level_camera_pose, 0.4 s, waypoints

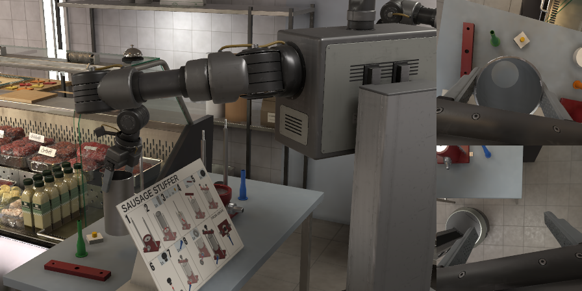R 478 428 2062, -37 93 9, 24 0 97, 110. L -294 613 1642, -29 94 15, 46 0 89, 89. Base. Camera 842, 0 29 96, 100 0 0
R620607765463593509524500597110 L426653661471594515546500589089 B500500500

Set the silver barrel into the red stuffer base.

L427613661471594515546500589079
